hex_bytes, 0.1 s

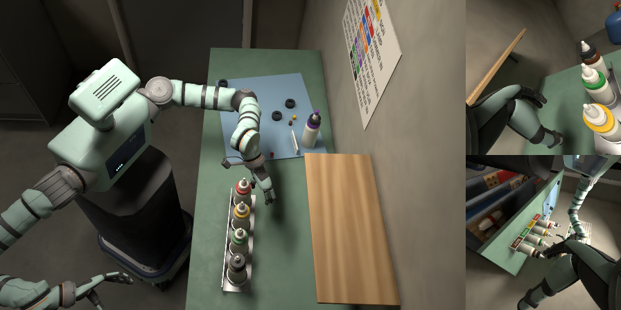R -306 1059 239, 76 53 -37, 43 0 90, 81, tips 13 -10 103, 18 89 104, 3 90 105. L 94 1069 564, 0 100 -1, -65 1 76, 58, tips 13 -4 105, 20 -75 106, 6 -75 106. Base. Camera 1306, 0 83 55, 100 0 0

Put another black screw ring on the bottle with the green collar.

80080080080080080000080080080080080080080080080071489E8677F98097F3473800800800800800800800800800800800800
